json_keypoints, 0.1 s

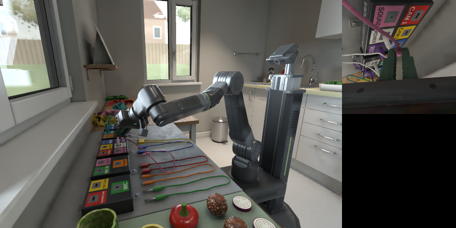R 733 45 862, 51 -52 -68, 85 40 33, 9. Base. Camera 713 714 1103, -27 -93 -25, -96 28 -2
{"arm": {"points": [670.9, 107.4, 944.0, 720.5, 39.3, 857.3, 745.0, 51.0, 866.9]}, "base": [0.0, 0.0, 0.000]}

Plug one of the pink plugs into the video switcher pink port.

{"arm": {"points": [656.2, 106.7, 969.1, 715.9, 51.1, 880.6, 732.2, 54.5, 891.7]}}
